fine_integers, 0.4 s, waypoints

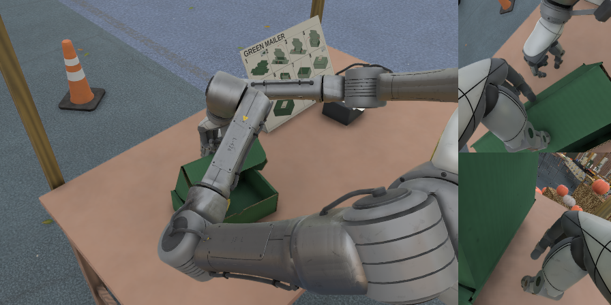R 718 -43 60, -8 16 -98, 21 97 14, 17, tips 15 28 134, 17 74 135, 7 47 80, -11 44 71. L 610 25 204, -31 7 -95, -93 19 32, 33, tips 13 -16 134, 16 -85 135, 7 -47 80, -11 -43 71. Base. Camera 24 559 938, 54 -51 -67, -69 -73 0
71782,-4292,6027,-3113,-30205,-2285,1678,1480,2751,13385,1665,7370,13513,702,4727,8018,-1117,4362,7102,61016,2482,20360,18464,-22604,-3787,3341,1297,-1641,13405,1620,-8514,13546,703,-4690,7953,-1073,-4327,7127,0,0,0

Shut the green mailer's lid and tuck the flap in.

70492,-223,5430,-3136,-30244,-2289,1630,1465,2759,13384,1652,7399,13516,695,4725,8082,-1119,4361,7111,58587,2996,17846,19773,-24338,-181,3377,1298,-1984,13396,1628,-8375,13541,698,-4701,8002,-1072,-4336,7173,-4,4,3
